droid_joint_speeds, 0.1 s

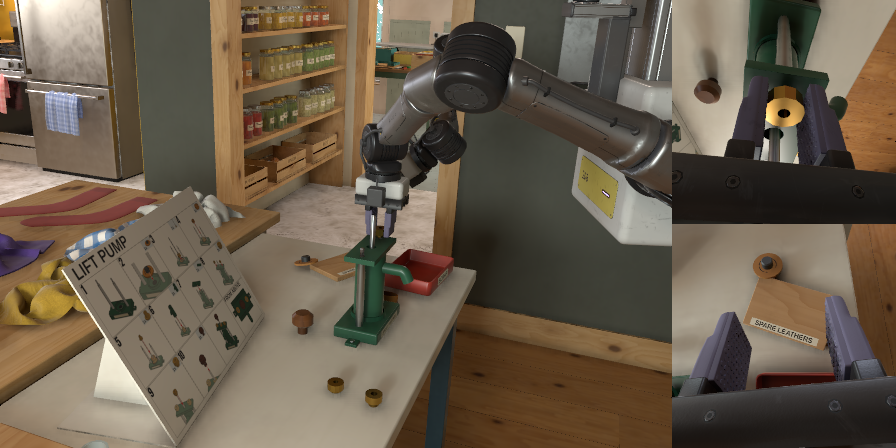R joints 112 40 -126 134 39 -86 -59, 494 -213 212, 75 -25 -62, -32 -95 0, 57. L joints 116 9 -128 97 116 -57 143, 499 11 181, 0 0 -100, -95 32 0, 25. Torso joints 304. Base. Camera 533 1226 617, 4 -94 -33, -100 -5 3

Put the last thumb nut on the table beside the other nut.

[0.00, 0.00, 0.00, 0.00, 0.00, 0.00, 0.00, 0.39, 0.02, 0.01, 0.04, 0.00, 0.02, -0.04, 0.00, 1.00, 0.001, 0.000, 0.000, 0.00]
